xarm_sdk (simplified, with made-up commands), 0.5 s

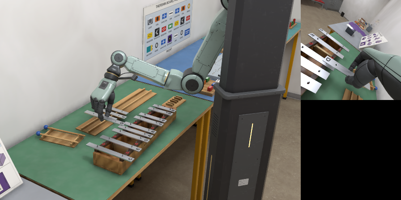R 184 521 129, 0 4 -100, -66 75 3, 9, tips 19 37 148, 21 75 150, 8 54 76, -13 51 68. Base. Camera -1387 787 994, 86 -26 -44, -28 -96 3
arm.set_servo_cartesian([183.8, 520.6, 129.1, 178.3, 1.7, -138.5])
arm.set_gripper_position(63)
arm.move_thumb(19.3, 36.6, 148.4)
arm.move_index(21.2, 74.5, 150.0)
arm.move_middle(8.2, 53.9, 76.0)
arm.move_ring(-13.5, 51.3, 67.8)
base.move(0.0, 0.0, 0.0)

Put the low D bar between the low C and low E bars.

arm.set_servo_cartesian([48.0, 514.6, 130.0, 178.2, 1.2, -138.5])
arm.set_gripper_position(0)
arm.move_thumb(20.4, 47.2, 145.6)
arm.move_index(22.6, 64.6, 147.1)
arm.move_middle(8.1, 53.7, 76.2)
arm.move_ring(-13.5, 51.4, 67.7)
